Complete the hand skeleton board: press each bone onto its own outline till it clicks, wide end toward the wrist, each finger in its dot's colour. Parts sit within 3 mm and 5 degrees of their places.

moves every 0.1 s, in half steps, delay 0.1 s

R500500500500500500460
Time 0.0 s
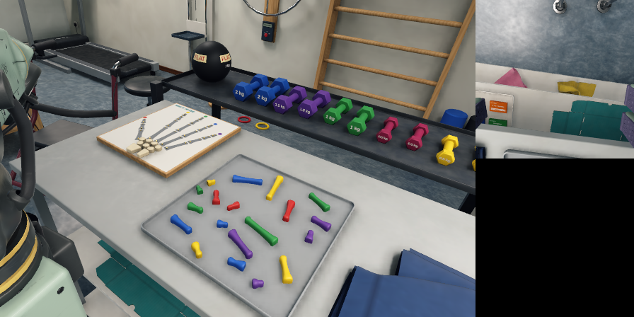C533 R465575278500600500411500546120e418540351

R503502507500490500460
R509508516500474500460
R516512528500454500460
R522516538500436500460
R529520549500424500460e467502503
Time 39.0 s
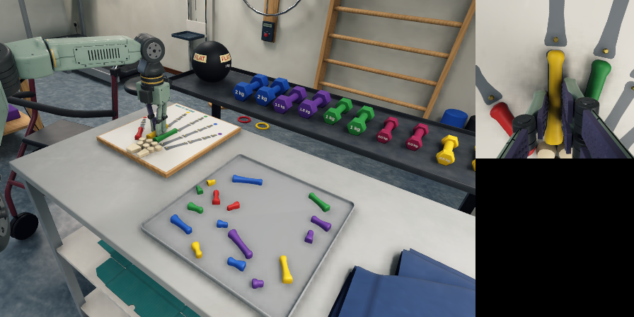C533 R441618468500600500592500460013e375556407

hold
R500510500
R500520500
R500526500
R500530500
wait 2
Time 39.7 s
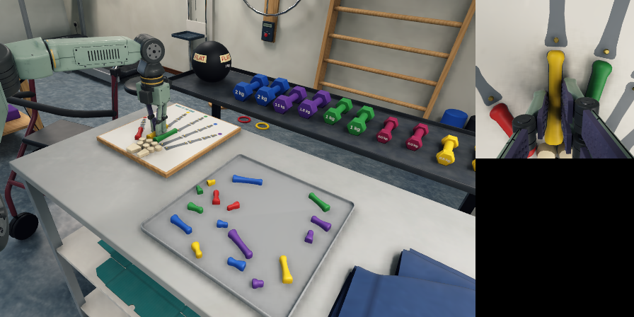C533 R441619468500600500592500460013e375556408

R500518500
R500508500
R500506500
hold
hold
R500500500
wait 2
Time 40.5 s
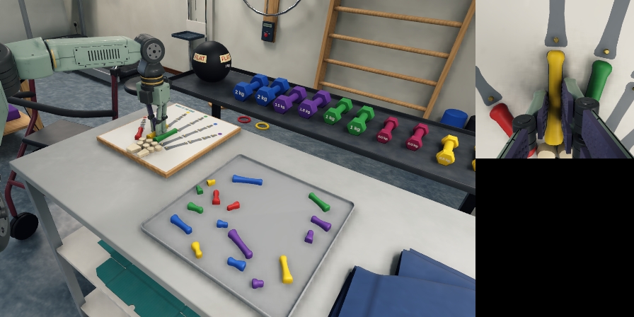C533 R441619468500600500592500460013e375556407

hold
R500500500500500500510
R500500500500500500506
hold
hold
hold
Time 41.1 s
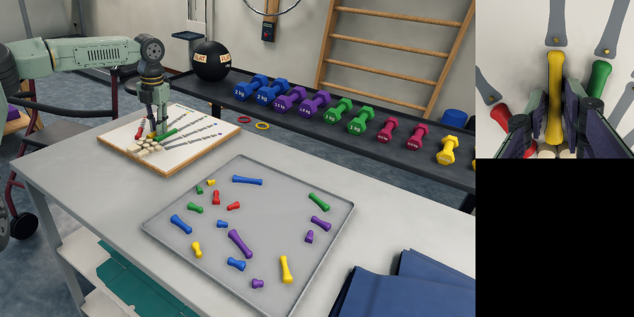C533 R441619468500600500592500460019e374556407

R500496500
R500486500
R500472500
R510464494500498500511
R532464478500494500500
R559468460500488500500
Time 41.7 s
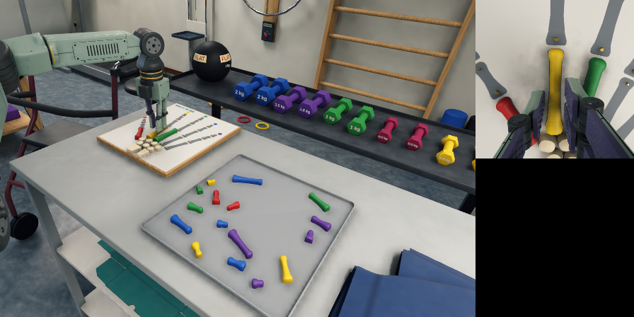C533 R442614468500600500592500460020e375554407

R587476444500480500500e539484506
R608482432500476500500e552502515
R615486427500474500500e559504517
R614490425500474500500
R612494426500474500500
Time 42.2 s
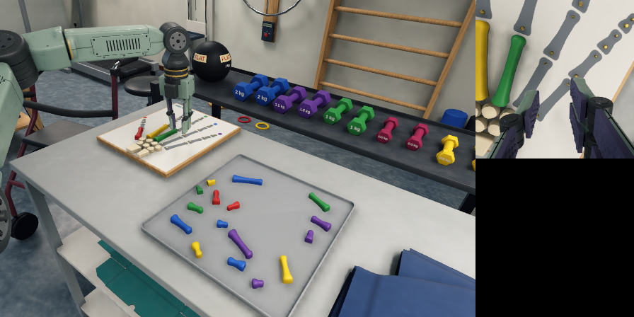C533 R464608454500600500597500476030e386551409

R614498425497474499500e579500508
R613498428497474499500e584516511
R615500427499474498500e589514506
R612500426500474500500e594502496
R616500424500474500500
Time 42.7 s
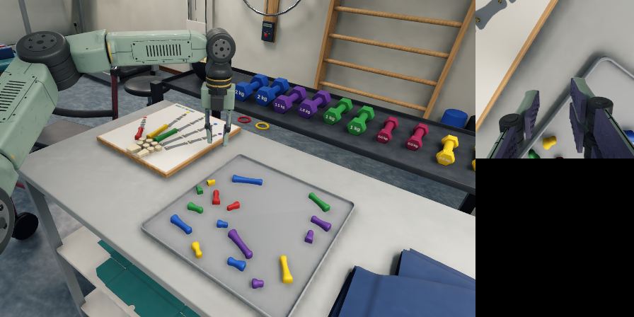C533 R494607435500600500600500500030e407552411

R613502428500474500500
R616502424501474497500
R614504425501474497500
R611506428502476499500
R613510428500476500500
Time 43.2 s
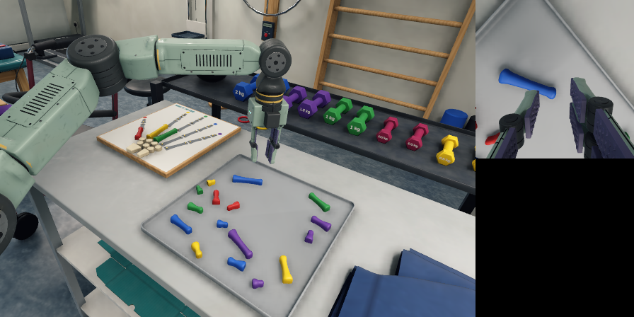C533 R524607415500600500597500523030e434551406

R607512430499476498500
R597516436501474497500
R582520447501476497500
R562522461502480499500
R542520476502484499500
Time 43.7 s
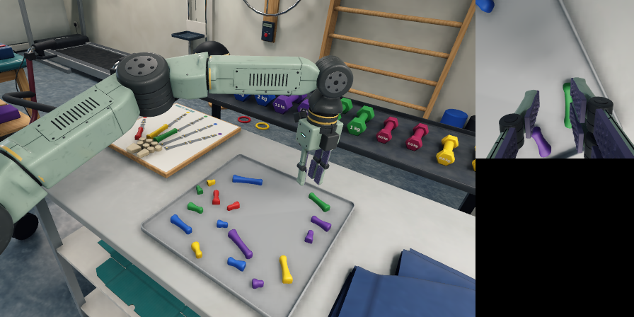C533 R550611398499600500590501544030e460556392

R523516486501490497500
R509510496
R503504501499498498500
hold
hold
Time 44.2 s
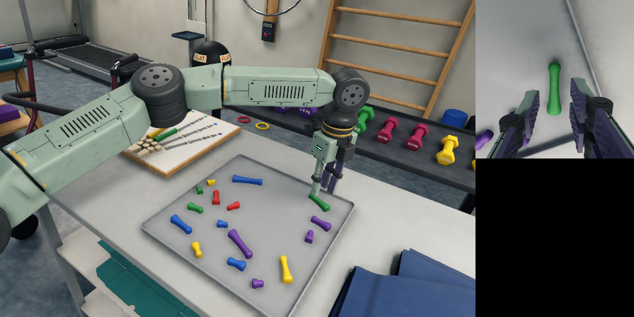C533 R556614395500600500586500551030e466558388

hold
R498516501
R498532501
R498540501
R500532500
